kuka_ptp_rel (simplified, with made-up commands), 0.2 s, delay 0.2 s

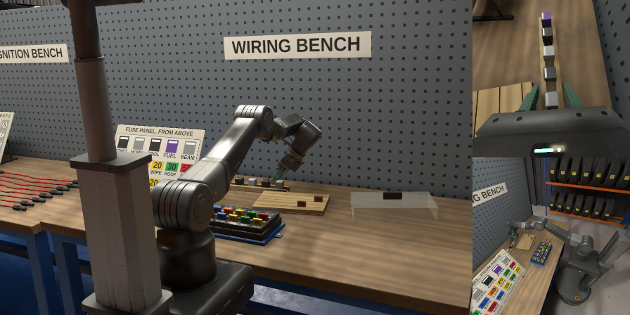R joints -1 81 14 37 88 85, 823 101 56, -4 60 -80, 100 7 0, 50. Torso joints 541. Base. Camera -820 -650 659, 84 47 -27, 47 -88 -6

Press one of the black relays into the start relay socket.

PTP_REL {A1 -4.66, A2 -1.07, A3 1.37, A4 -11.91, A5 -1.26, A6 5.59}
GRIP(45.6)
